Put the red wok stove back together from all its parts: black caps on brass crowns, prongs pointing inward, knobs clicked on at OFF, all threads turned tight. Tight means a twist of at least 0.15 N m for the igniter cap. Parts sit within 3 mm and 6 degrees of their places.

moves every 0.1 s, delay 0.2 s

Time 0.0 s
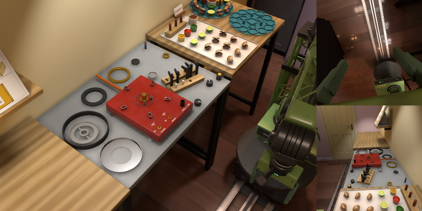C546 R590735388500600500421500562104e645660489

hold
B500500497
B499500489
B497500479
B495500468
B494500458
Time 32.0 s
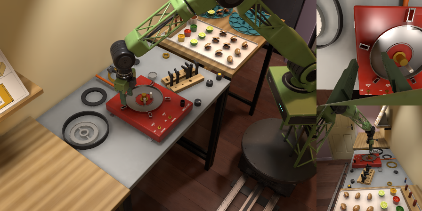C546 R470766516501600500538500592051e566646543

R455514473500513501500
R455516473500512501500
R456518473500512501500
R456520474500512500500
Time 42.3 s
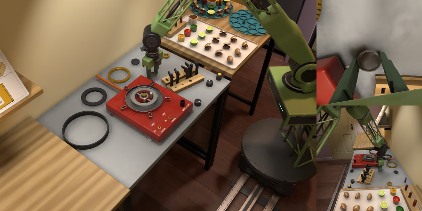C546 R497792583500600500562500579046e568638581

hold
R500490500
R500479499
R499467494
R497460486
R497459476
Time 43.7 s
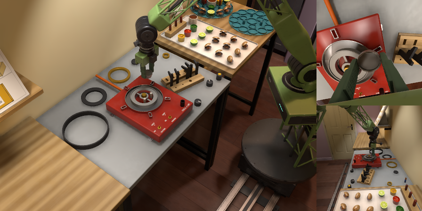C546 R491762549501600500562500579046e582628564

R494512463
R496514477
R498513490
R499506497
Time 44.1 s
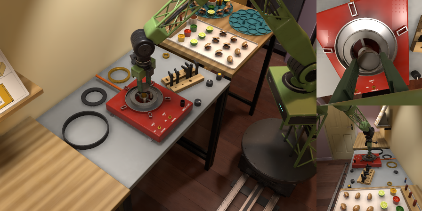C546 R488766531501600500562499579046e578632553

hold
hold
hold
R501506500
R501511500
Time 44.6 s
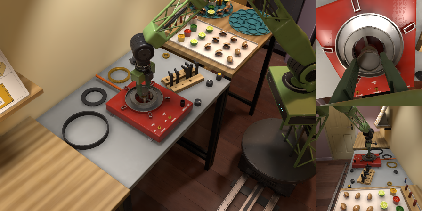C546 R488768530500600500562500579046e576634551

R500511500
R500507500
R500504500
hold
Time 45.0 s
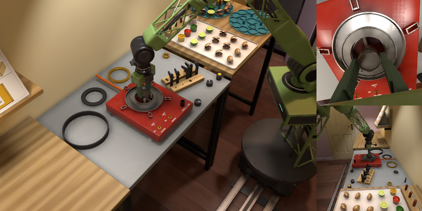C546 R488772530501600500562500579046e575635551

hold
R500501500500500500511
hold
hold
hold
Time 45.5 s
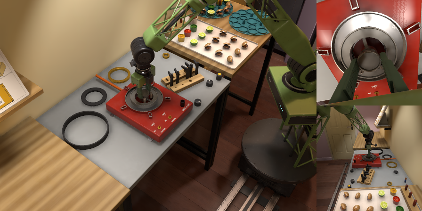C546 R488772530501600500562500579046e574636551

hold
hold
R499491501
R498483502500499500500
R493481508500497500500
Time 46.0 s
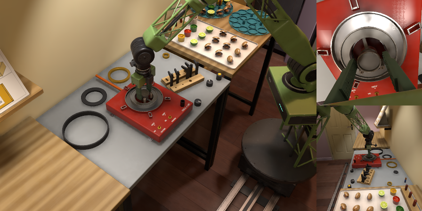C546 R488773530501600500562500579057e574636551

R486485516500494500474
R477491528500491500500
R471497536500488500500
R466506539500486500500
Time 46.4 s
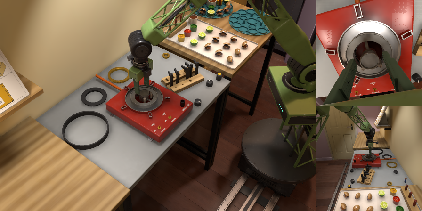C546 R484765534500600500558500582056e576634553

R466511540500486500500
R466515540500487501500
R467519538500487501500
R469523536501487501500
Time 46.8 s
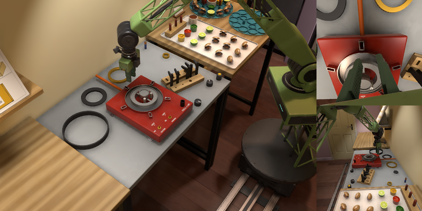C546 R471767550501600500540500592031e566641562

R471527535501488500500
R476530529500490500500
R481532522500492501500
R489526512
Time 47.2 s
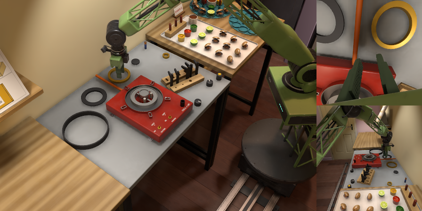C546 R457777567501600500521500598031e554653571

R496517504500499501500
R500508500
hold
hold
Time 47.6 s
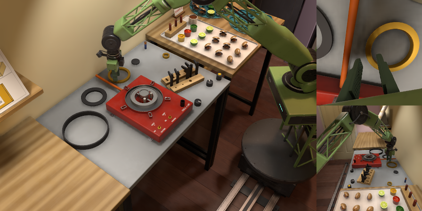C546 R451788573500600500514500599031e548661575

hold
R500507500
R500514500
R500515500
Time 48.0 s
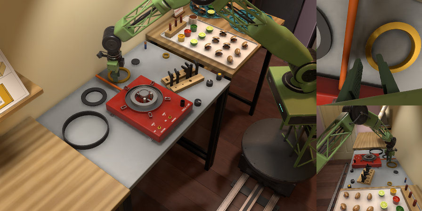C546 R451789573500600500514500599031e548661575

R501510500
R500505500
R500502500
hold
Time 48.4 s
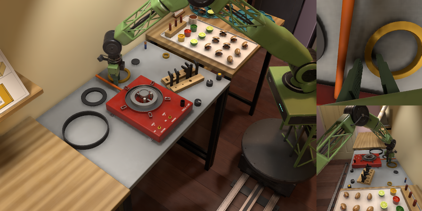C546 R452794573500600500514500599031e546663575

R500500500500500499477
hold
hold
hold
hold
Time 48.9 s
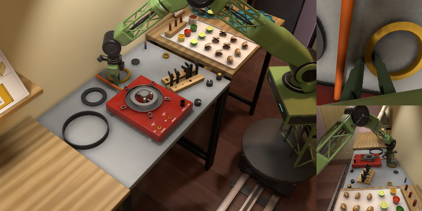C546 R451795573501600500514500599019e545664575

hold
hold
hold
R500490499
R502480497
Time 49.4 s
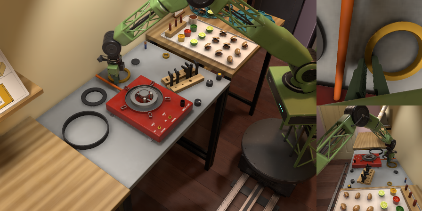C546 R451795573501600500514500599013e545664575

R506468490500503501500
R510463482501506500500
R515462473501507500500
R517467467501509500500
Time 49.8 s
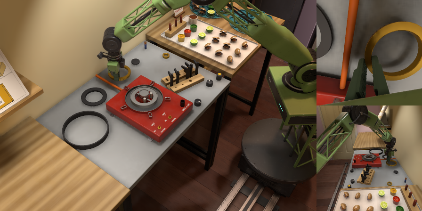C546 R453787571500600499516501599013e549659574

R520471463501510499500
R521475461500511499500
R522479459500511500500
R523481458500511500500
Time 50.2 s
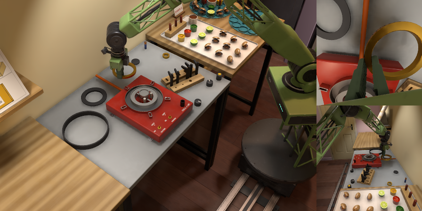C546 R460772557500600500530500596013e558649566

R523486457500512499500
R523490457501512499500
R522498458501511499500
R520503462500510500500
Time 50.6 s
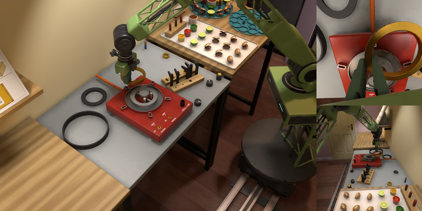C546 R470764538500600499547501588013e567641556

R514513472500508500500
R510517482500505499500
R505518492500502499500
R502513498
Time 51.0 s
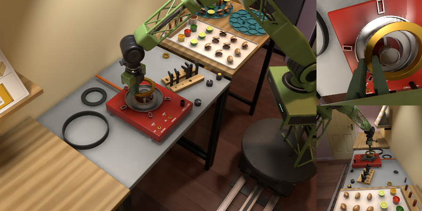C546 R479766522500600500560500580013e571639547

R500506500
hold
hold
hold
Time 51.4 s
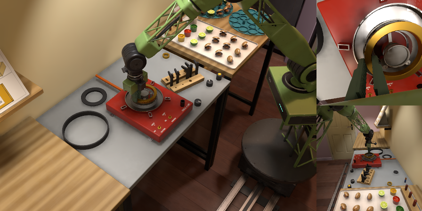C546 R480773520500600499561500579013e570641545

R500503501501501499500
R501507500502501498500
R500507500
R500504500
hold
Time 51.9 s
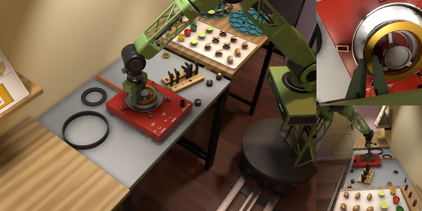C546 R480775520502600500562499579013e568642544

R500500500
hold
hold
R501500500500500500510
R501500500500500500508
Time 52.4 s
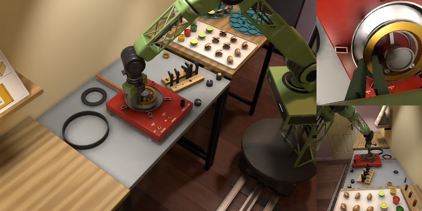C546 R480776520502600501562498579013e568643544

hold
hold
hold
hold
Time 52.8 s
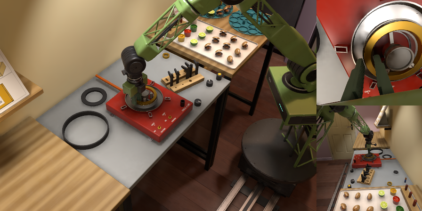C546 R480776520502600501562499579022e568643544

R498492501
R495484502
R486482504
R475487506500500500513
R462494510
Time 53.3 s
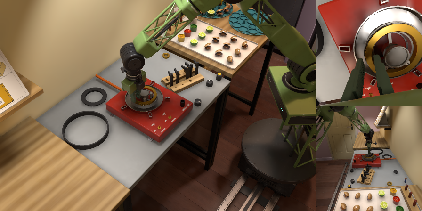C546 R478771520502600501562499579022e569642545

R452500512
R448507514500500501500
R448510513
R448513513
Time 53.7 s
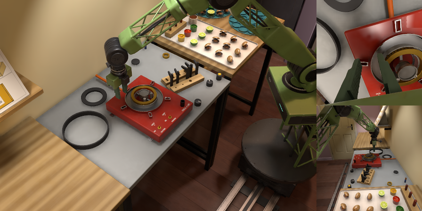C546 R463769524502600501562498579035e560650547

R449517514
R451520513499500501500
R452521512
R456525511
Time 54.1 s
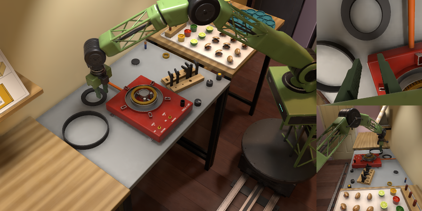C546 R440774530502600501562498579035e545668550

R463527509
R476522506
R488516504
R496507501
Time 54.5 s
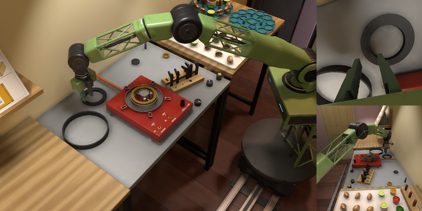C546 R420786535501600500562499579035e531691552

R499504500500500501500
hold
hold
R500507500
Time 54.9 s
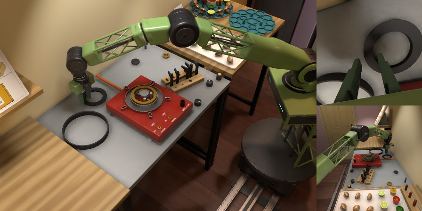C546 R418789536500600500562500579035e528697553

R500513500
R500514500
R500510501
hold
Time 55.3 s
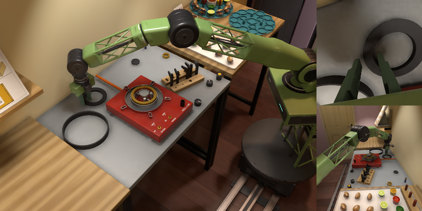C546 R418793536500600500562500579035e528698553

R500501500
R500500499500500500478
hold
hold
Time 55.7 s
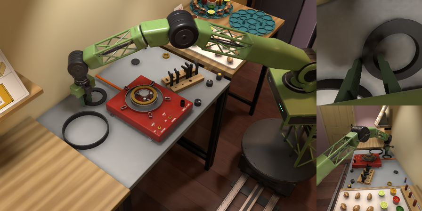C546 R418795536500600500562500579035e527698553

hold
hold
hold
hold
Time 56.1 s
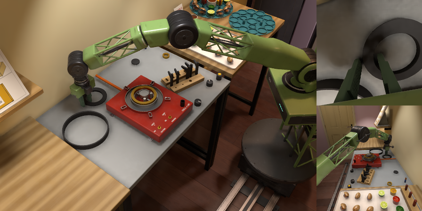C546 R418795536500600500562500579034e527699553

hold
hold
hold
hold
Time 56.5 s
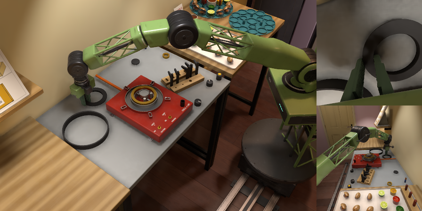C546 R418795536500600500562500579021e527699553

hold
R501489500
R503478500
R512465498
R522461495501502500500
R533460492501503500500
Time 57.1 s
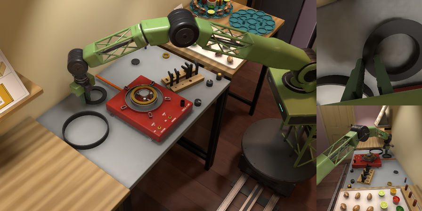C546 R418792536500600499562500579021e529696553

R540466490500503499500
R545473489500504499500
R549477488500504499500
R551481487501504499500
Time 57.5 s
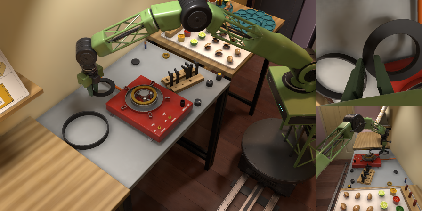C546 R432774533500600500565501576021e540675552

R551485488501504499500
R552490487500504499500
R552494488500504499500
R547501489500504499500
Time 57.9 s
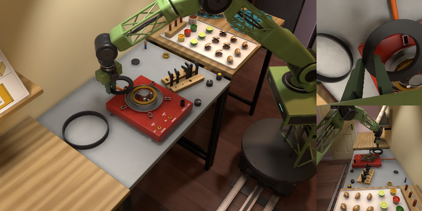C546 R454767527499600500570501572021e557654549

R540506490500503499500
R526509493501502499500
R513510497
R504507499
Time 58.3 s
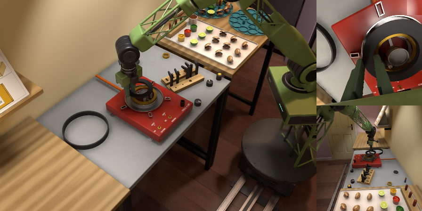C546 R475767522499600499574501568021e569641547

hold
hold
hold
R500505500
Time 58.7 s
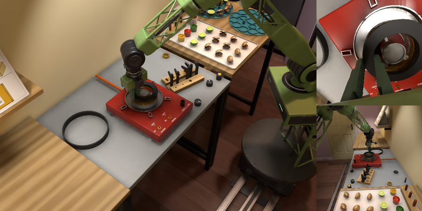C546 R478770521500600500574500567021e570640546

R499510500
R499510500
R500506500
R501503500
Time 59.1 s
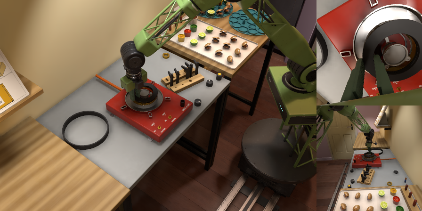C546 R478772521500600500574500567021e569642546

hold
hold
R500500500500500500510
R500500500500500500509
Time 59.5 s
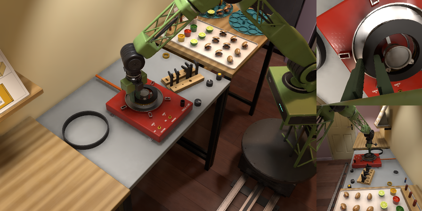C546 R478774521500600500574500567021e568642545

hold
hold
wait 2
R500491501
R501483503
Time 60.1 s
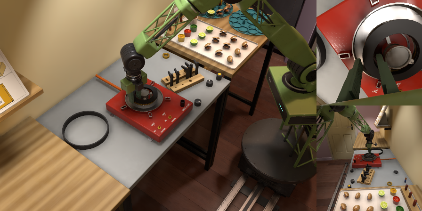C546 R478774521500600500574500567030e568642545

R504480510
R506482519500499500520
R511487533500498500500
R515494544500498500500
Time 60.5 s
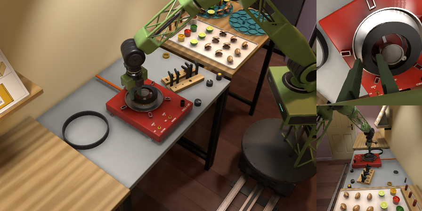C546 R479768523500600500574500567030e571639547

R517499550500498500500
R517502551500498500500
R517505551500497500500
R518508550
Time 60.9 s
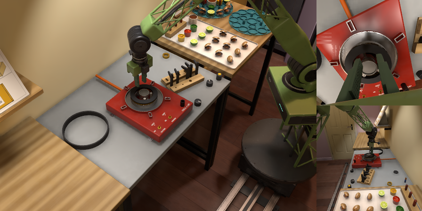C546 R484765538500600500572500569031e577633558

R517509550501498500500
R517510550501497499500
R517511550
R517512550500498500500
